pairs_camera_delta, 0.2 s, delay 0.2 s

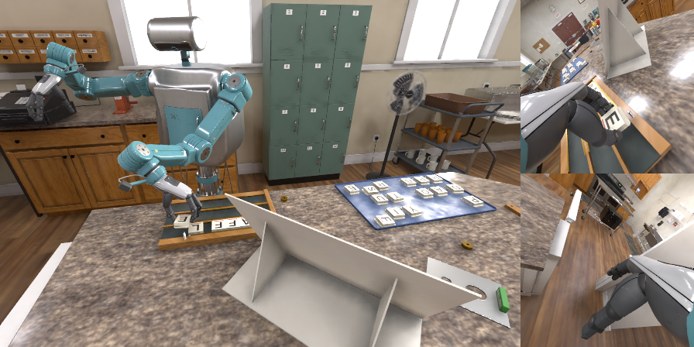R -766 -224 895, 0 88 48, -36 45 -82, 96, tips 15 -12 123, 21 106 124, 4 106 125. L -234 135 725, 4 93 38, -100 5 0, 39, tips 15 -20 124, 21 -74 126, 4 -74 125. Base. Camera 542, -1 -88 -48

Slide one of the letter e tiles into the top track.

R: position x=+0 y=+0 z=+0 rotation rx=+0.0 ry=+0.0 rz=-0.1 | L: position x=-41 y=+14 z=+0 rotation rx=-0.9 ry=-8.0 rz=-3.7 grip=-15 thumb thumb_x=+1 thumb_y=-12 thumb_z=-2 index index_x=+0 index_y=+8 index_z=-1 middle middle_x=+0 middle_y=+5 middle_z=-1
